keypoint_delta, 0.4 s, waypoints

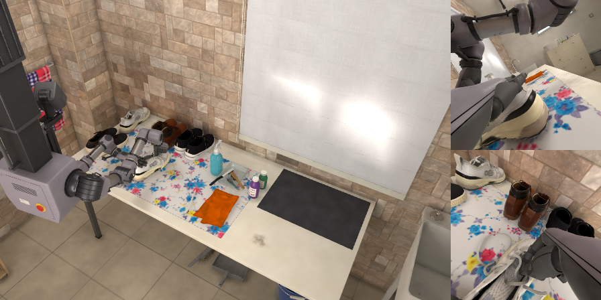R -396 1498 1738, -26 96 -13, 37 23 90, 0, tips 14 43 125, 21 52 126, 5 44 65, -12 41 58, -27 39 53. L -529 1545 1636, 40 86 -30, -83 48 27, 30, tips 56 -104 74, 30 -144 96, 5 -153 102, -20 -145 98, -45 -127 79. Base. Camera 2333, 1 64 77, 100 -2 0

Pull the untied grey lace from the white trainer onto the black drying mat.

R512472498499501499499501499t502511496i499489496m500501499r500501499l500501499 L500513497500495495476514504t494498501i496510510m500500500r505513512l502499496 B500500500
